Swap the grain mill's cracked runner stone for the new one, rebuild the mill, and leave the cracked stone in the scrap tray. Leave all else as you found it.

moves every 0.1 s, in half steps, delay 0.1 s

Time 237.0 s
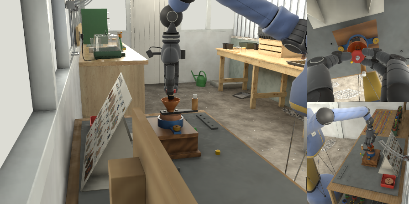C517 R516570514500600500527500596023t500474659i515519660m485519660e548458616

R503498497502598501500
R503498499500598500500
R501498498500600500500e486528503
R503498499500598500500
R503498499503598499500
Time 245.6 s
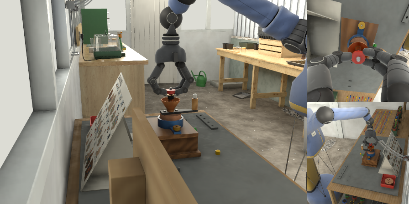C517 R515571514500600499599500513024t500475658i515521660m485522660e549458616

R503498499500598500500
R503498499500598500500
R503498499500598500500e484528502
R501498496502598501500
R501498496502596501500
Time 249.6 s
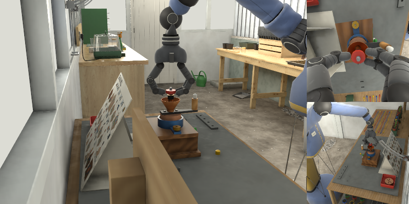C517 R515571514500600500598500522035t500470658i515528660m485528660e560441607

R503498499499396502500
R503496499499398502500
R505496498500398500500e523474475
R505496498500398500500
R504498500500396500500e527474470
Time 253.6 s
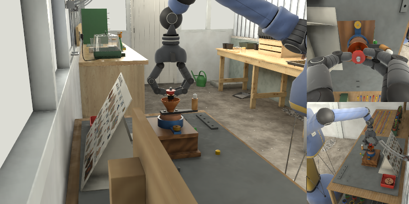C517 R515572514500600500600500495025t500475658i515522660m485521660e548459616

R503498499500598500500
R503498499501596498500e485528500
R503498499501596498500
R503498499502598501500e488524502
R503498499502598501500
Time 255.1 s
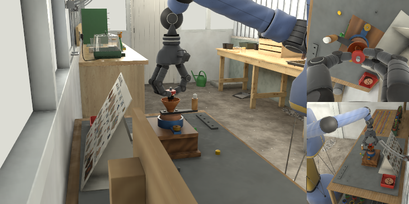C517 R516572514500600500412500453024t500475658i515522660m485521660e543469618

R503498499500514500500
hold
hold
R503498499500496500500t500506498i500494498m500495498e503492497
R503498499500490500500t500502499i500498499m500498499e509482495
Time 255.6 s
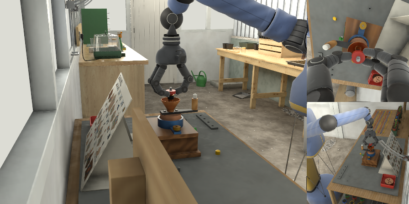C517 R516572514500600500408500462024t500475658i515522660m485521660e544467618

R503498499500480500500t500499500i500501500m500501500e507486494
R502498501500468500500t500498500i500502500m500502500
R502498501500442500500t500497500i500503500m500503500
R503498499500416500500t500496500i500504500m500504500e509484495
R503496497500402500500t500497500
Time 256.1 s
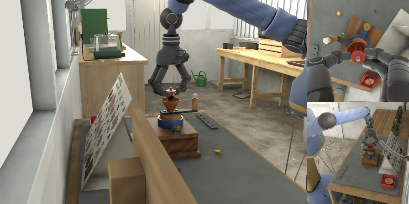C517 R516572514500600500427500432030t500472658i515525660m485523660e546462617

R503496499500400500500t500499500e512476492
R503496499500402500500m500503500
R502498501500402500500i500501500e512478492
R501498498500402500500
R501496498497402501500e514476491
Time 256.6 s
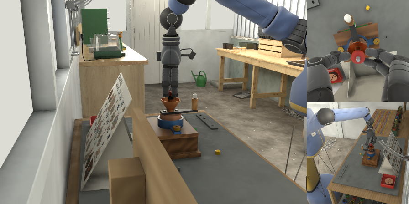C517 R515572514500600500510500400035t500470658i515528660m485527660e550455615

R503498499499402502500
R503496499500400500500
R503496497500400500500e515476484
R501496498500398500500
R503496499499398502500e519470484
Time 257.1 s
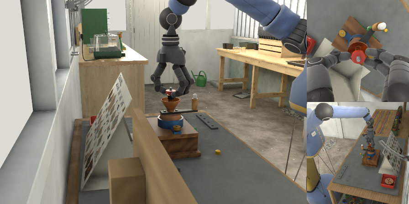C517 R515572514500600500586500448036t500470658i515528660m485528660e555448611

R503498499500398500500
R503496497500398500500e521472480
R503496497500398500500
R503496499497398501500e523472481
R503498499497398501500
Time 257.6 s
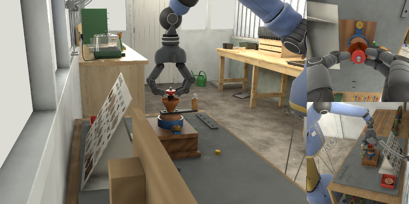C517 R515572514500600501592499540036t500470658i515528660m485528660e561439606

R503496499500398500500
R504496500500398500500
R503496497499396502500e526474474
R504498500499396502500
R504496500500394500500e528474466
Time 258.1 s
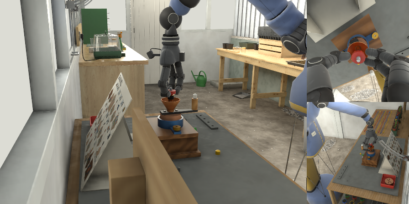C517 R515572514500600500520500598036t500470658i515528660m485528660e569431599

R504496500500396500500e520482476
R503496499498402499500e507494488
R502498501498406499500e496504499
R502498501500406500500e494506500
R503498499499406502500e494506500
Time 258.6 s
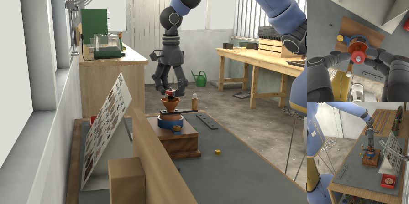C517 R516572514500600500433500574036t500470658i515528660m485528660e572428596

R503498497500422500500e490510503
R505496498500446500500e484516509
R503498499500470500500
hold
hold
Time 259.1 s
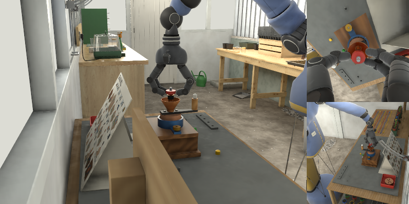C517 R516572514500600500405500530036t500470658i515528660m485528660e571429598

hold
hold
R503496499500502500500t500503500i500498500m500499500e484514509
R503496499500506500500t500506500i500495500m500495500e479520515
R502498501500510500500e477522515
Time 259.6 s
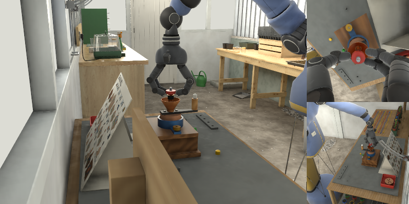C517 R516572514500600500405500532032t500472658i515527660m485527660e569430600

R503498499502514501500t500499500i500495500m500495500e477524515
R503498499502524501500i500495500m500495500e464538525
R503500499500540500500i500499500m500495500e448560540
R503500499500566500500t500502499i500499499m500499499e438576547
R503498499500588500500t500506498i500498498m500497498
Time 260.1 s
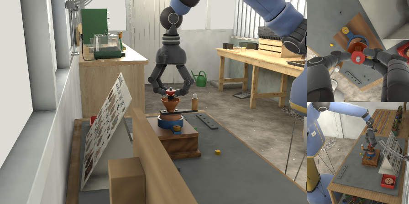C517 R515572514500600499421500561029t500471659i515522660m485522660e559442609

R503498497502600501500t500509497i500494497m500495497
R504496495502602501500m500494497
R503498497501602498500t500509496i500494498m500493497
R503498499501602498500t500507497i500493498m500492497
R503498499502602501500e480532507
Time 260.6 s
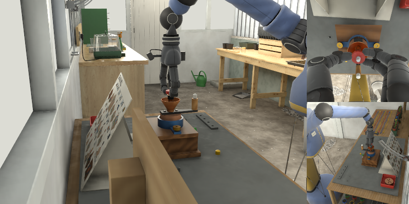C517 R516572514500600500502500600024t500475658i515520659m485522659e552452614

R503498499502602501500t500507497m500493498
R503498499500602500500e482530508
R501498498500602500500
R503498499500600500500
R503498499500600500500e483530504
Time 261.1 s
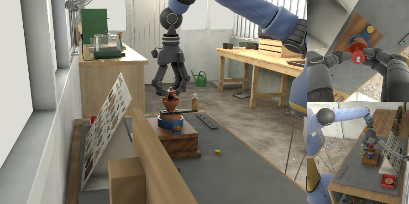C517 R515572514500600500583500556023t500475658i515520659m485521660e547460616

R503498499500594500500e493514497
R503498499501584498500e503494493
R503498499500576500500
R501498498502572501500e505490493
R501498498500572500500e506488491
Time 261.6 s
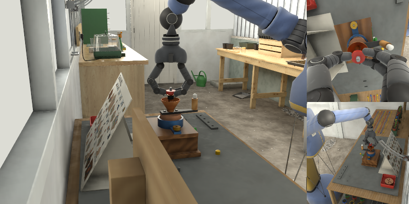C517 R515572514500600500598500483023t500475658i515520659m485521660e548459616

R503498499500572500500
R503498499500572500500
R503498499500572500500e502498494
R503498499500572500500e507488492
R503498499502572501500
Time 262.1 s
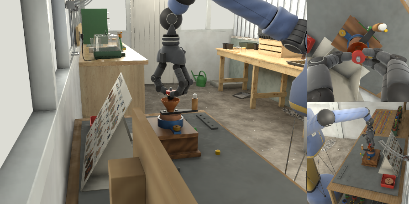C517 R516572514500600500566500425023t500475658i515520659m485521660e548458616

R501498498500572500500e489518500
R501498498500572500500e496508500
R503498499500574500500e496506499
R503498499500574500500e505492493
R503498499500566500500e505490493
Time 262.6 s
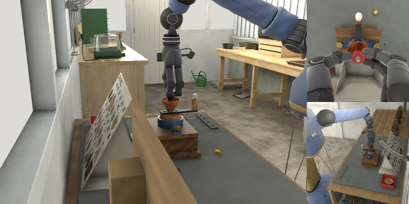C517 R516572514500600500505500400023t500475658i515520659m485521660e548459616

R503496499500478500500e493512502
hold
hold
hold
hold
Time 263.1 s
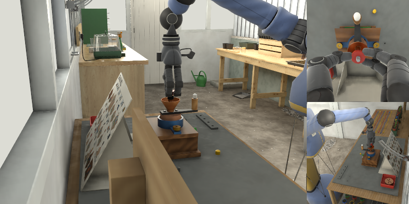C517 R516572514500600500514500401023t500475658i515520659m485520660e547460617

R503500499t500504498i500496498m500496498
Rt500501500i500499500m500499500
R503498499502500501500t500499500i500501500m500501500
Rt500498500i500503500m500503500
R503494499t500496500i500504500m500504500
R503490499t500493501i500508500m500508500
R504474500t500495500i500508500m500508500
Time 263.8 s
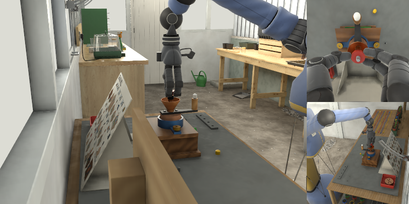C517 R516571514500600500514500401032t500470659i515525660m485525660e548459616

R505458498t500498500i500505500m500505500e519468497
R512440496e533444492
R526432493500502500500t500501500e533448494
R559446487500504500500e521468502
R590474480500506500500e510486502
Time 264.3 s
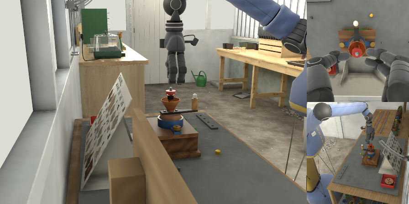C517 R522558513499600500512500401039t500468658i515530660m485530660e555448616

R608512478500508500500e498504495
R609542474501510498500e485520488
R599570473501510498500e475536477
R586590472501510498500e468548468
R569604473499510497500e463560462
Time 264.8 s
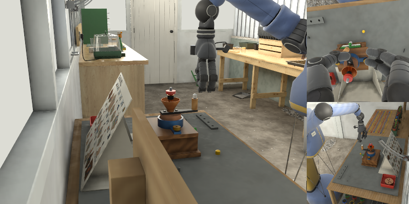C517 R548571506499600501504501400039t500469659i515530660m485530660e551453611

R551612475499512497500e460568459
R532618478498512499500e460576459
R520620482500510500500e461580463
R510614487500506500500e465578469
R504602491497504501500
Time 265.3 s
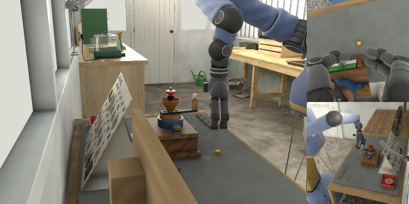C517 R555603501500600501494501400039t500469659i515530660m485530660e542471598

R501574496497504501500e472572493
R502548501e479558498
R502522501
hold
hold
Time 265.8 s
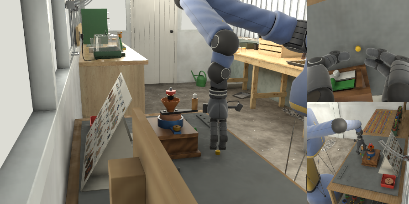C517 R555615501500600500493500400039t500469659i515530660m485530660e538482597

hold
hold
R503506499t500505500i500495500m500495500
R503516499
R503526499m500495500
R502530501t500503500i500495500m500495500
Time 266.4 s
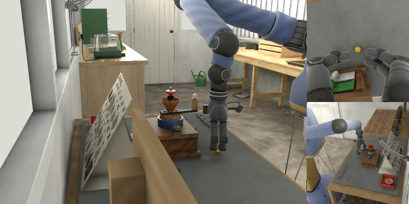C517 R555617501500600500493500400031t500473658i515526660m485526660e537484596

R504526501i500496500m500495500
R504518500t500502500i500495500m500495500
R503508499t500503500i500495500m500495500
Rt500504500i500496500m500495500
Rt500504500i500496500m500495500
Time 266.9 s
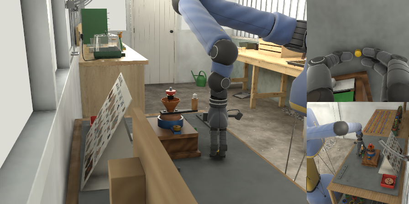C517 R556623501500600500493500400021t500476659i515520660m485519660e536488596

Rt500504500i500496500m500495500
Rt500504500i500496500m500495500
Rt500504500i500496500m500495500
Rt500504500i500495500m500495500
Rt500499499i500501500m500495500
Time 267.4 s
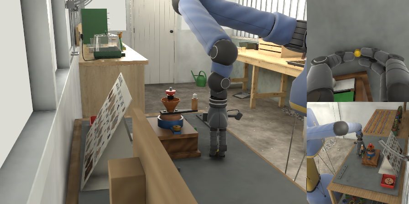C517 R556623501500600500493500400010t500481659i515515660m485512660e536488596

Rt500500499i500499500m500498500
R503496499t500502498i500498499m500500499
R503482499t500505498i500496498m500499498
R503462499i500496498e507478503
R501432498t500505498i500495498m500498499e513458510
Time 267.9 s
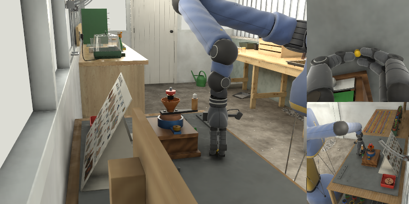C517 R555621501500600500493500400007t500482658i515515660m485509659e537485596

R498406495t500504499e519442518
R491390494e522438521
R484384496e525434523
R475380497e527434524
R468382498e527438524
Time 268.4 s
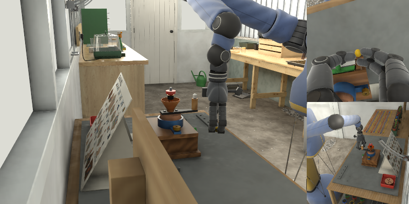C517 R553594500500600500493500400006t500483659i515515660m485507658e544467603

R462384502e529442524
R457388506e529446524
R449390514e529450524
R441394518e528454522
R433404523e524460520
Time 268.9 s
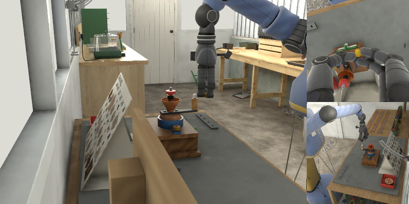C517 R540564503500600500493500400005t500483659i515515660m485507658e552452610

R426416529e526460517
R418438534e533452509
R414462537e526464504
R427496531e504496501
R447528524e486520503
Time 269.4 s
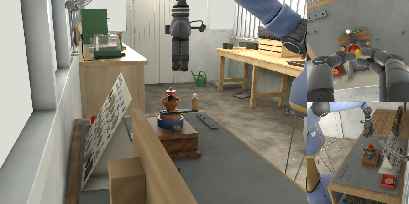C517 R519548511501600500493500400005t500483659i515515660m485507658e558443614

R473540513
R495534502
R505518498
hold
Ri500494497
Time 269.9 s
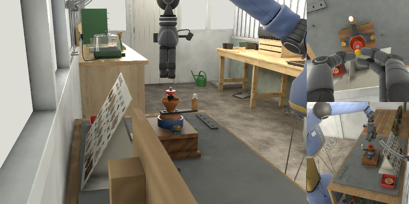C517 R513556514500600500493500400005t500483659i515515660m485507658e555447614

hold
R503502499
R504514500498498499500
R504526500496498499500
R504530501494500498500
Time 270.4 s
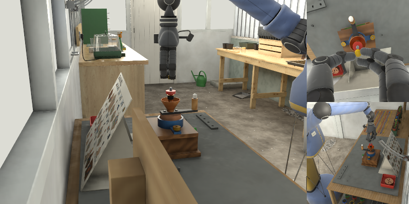C517 R514558514500600499494499400005t500483659i515515660m485507658e554449616

R504526501494502500500
R504514500496500500500
R505502498498500499500
hold
hold
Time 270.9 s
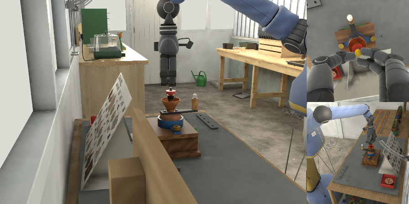C517 R514563514501600496493496400005t500483659i515515660m485507658e552453619

hold
R502502501
R502504501
R503506499
R503506499
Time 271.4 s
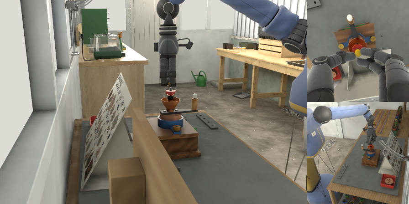C517 R514564514501600496493496400005t500483659i515515660m485507658e551454619

R503506499
R503504499
hold
Re501500498
hold
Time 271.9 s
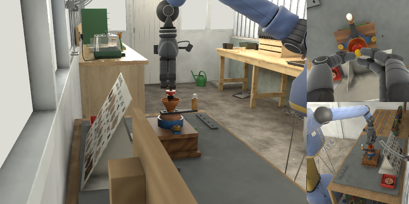C517 R514566514501600496493496400005t500483659i515515660m485507658e551454619

hold
R503500499t500504498i500492496m500499500
R503504499t500508496i500489494m500495498
R502504501t500513493i500486492m500492496
R502502501
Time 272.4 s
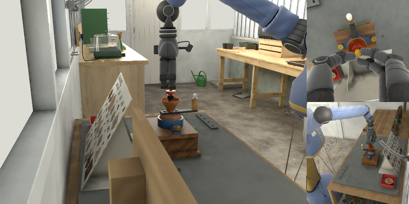C517 R514566514501600496493496400004t500484658i515515660m485505657e551454619

R504502501t500513493i500484491m500495497
R504504500t500513493i500483491m500497499
R503506499
R503508499
R503510499
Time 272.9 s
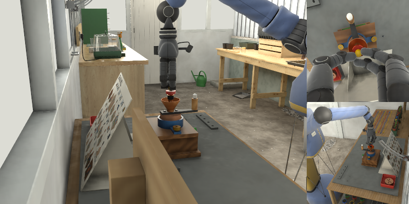C517 R514567514501600496493496400000t500485658i515516660m485499655e551455619

R503510499
hold
R503510499
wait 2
R503512499t500506497i500490496m500499500
Rt500500501i500499500m500499500
Rt500498500i500501500m500502500
R502506501t500497500i500503501m500503500
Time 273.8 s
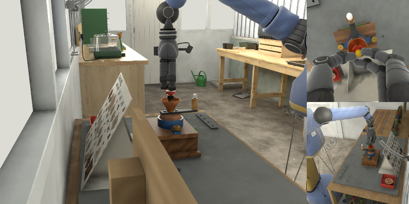C517 R514568514502600496493496400000t500485658i515516660m485499655e550455619

R504500500t500495501i500504500m500505500
R504498500t500491501i500508500m500514502
R503496499t500481502i500516500m500520503
R503490499t500474505i500529511m500527509
R504476500t500467515i500528518m500534521
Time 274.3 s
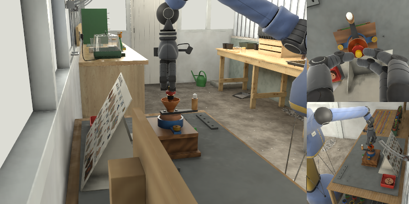C517 R514568514501600496493496400027t500472658i515528660m485515657e551455619

R504456500t500477517i500518514m500529519e513478501
R513424501t500490513i500503507m500520512e523462501
R523398501502500501500t500500506i500500503m500509504e532450502
R543386506504500501500m500504501e541444505
R562388507e546440508
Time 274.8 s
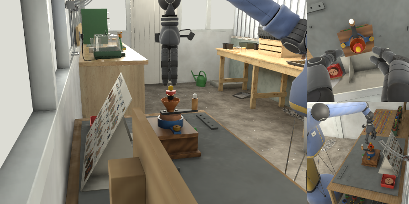C517 R517550515501600496493496400081t500446677i515550677m485549678e558443621

R579396512504500500500m500501500
R590410516506500500500e548444515
R595444516e559438515
R591478515504500500500e566434513
R565508511e538464508
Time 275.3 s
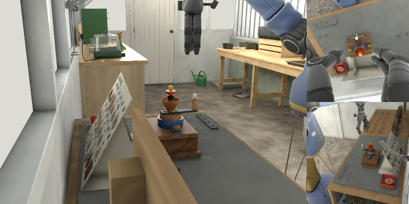C517 R538529519499600499493499400080t500448677i515551678m485550678e574426626

R536526506e503498508
R514524501
hold
R505498498
hold
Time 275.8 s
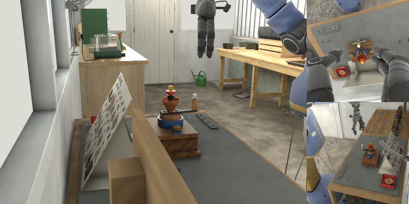C517 R545533521500600500493500400080t500448677i515551678m485550678e575426627

hold
hold
hold
hold
hold
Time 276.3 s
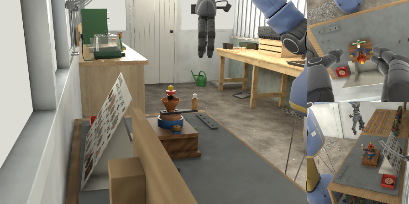C517 R545533521500600500493500400080t500448677i515551678m485550678e575426627

hold
hold
hold
hold
hold
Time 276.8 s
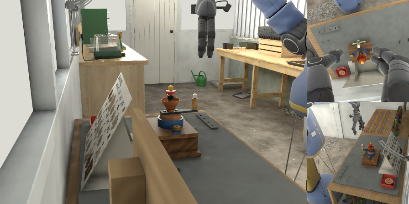C517 R545533521500600500493500400080t500448677i515551678m485550678e575426627

hold
hold
hold
hold
hold
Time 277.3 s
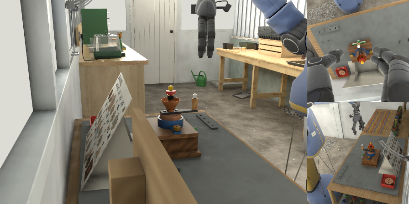C517 R545533521500600500493500400080t500448677i515551678m485550678e575426627

done
